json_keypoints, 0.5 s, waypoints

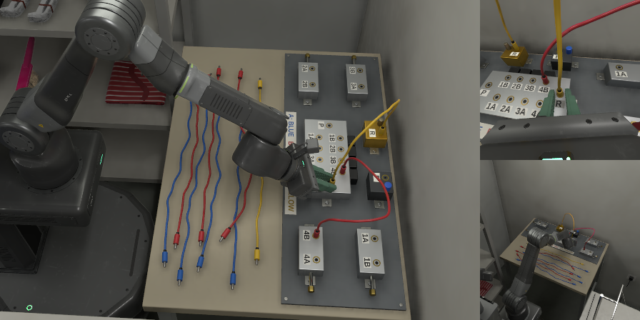R 748 -95 852, 75 15 -65, 21 -98 1, 20. Base. Camera 584 -811 1948, -3 57 -82, 100 5 0
{"arm": {"points": [658.7, -113.1, 929.5, 744.2, -75.4, 851.7, 752.4, -114.1, 852.0]}, "base": [0.0, 0.0, 0.000]}

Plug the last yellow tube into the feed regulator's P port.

{"arm": {"points": [651.2, -114.5, 946.2, 735.1, -76.7, 866.7, 743.3, -115.4, 866.9]}, "base": [0.0, -0.1, 0.000]}
